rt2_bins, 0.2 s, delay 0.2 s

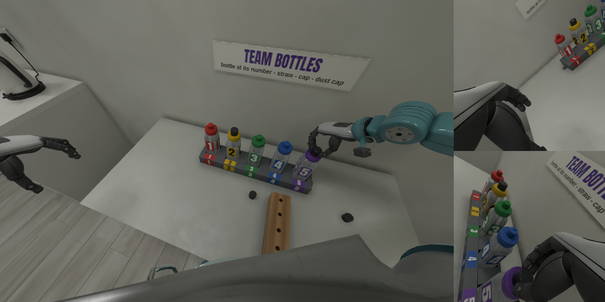R 394 -376 216, 0 0 -100, 96 27 0, 26, tips 16 25 125, 21 66 126, 4 66 126. L 397 373 293, 0 0 -100, -90 43 0, 85, tips 15 3 124, 21 -97 125, 4 -97 125. Base. Camera 128 -13 620, 61 -11 -78, -18 -98 0

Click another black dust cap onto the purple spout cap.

0 128 128 131 128 128 128 233 129 137 126 127 123 127 128 125 127 128 128 128 128 128 128 31 128 128 128 128 128 128 128 128 128 128 128 128
